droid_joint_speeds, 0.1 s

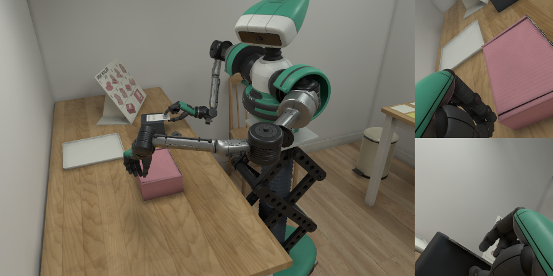R joints 43 95 -108 124 -77 -88 147, 358 -411 925, 88 -19 -43, 42 -9 90, 12, tips 15 28 124, 15 66 125, 6 44 75, -10 40 66, -22 39 60. L joints 83 40 -77 70 115 -68 -60, 576 129 983, 2 -9 -100, -13 99 -9, 0, tips 14 -39 123, 22 -48 125, 4 -49 125, -13 -51 122, -28 -53 109. Torso joints 284. Base. Camera 685 1074 1605, -30 -83 -47, -94 35 -2

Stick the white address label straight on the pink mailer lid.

[0.00, 0.00, 0.00, 0.00, 0.00, 0.00, 0.00, 0.92, -0.001, 0.041, 0.000, 0.003, -0.043, 0.000, 0.000, 0.000, 0.000, 0.000, 0.000, 0.000, 0.000, 0.000, 0.000, 0.00, 0.00, 0.00, 0.00, 0.00, 0.00, 0.00, 1.00, 0.000, 0.000, 0.000, 0.000, 0.000, 0.000, 0.000, 0.000, 0.000, 0.000, 0.000, 0.000, 0.000, 0.000, 0.000, 0.000, 0.000, 0.000, 0.00]
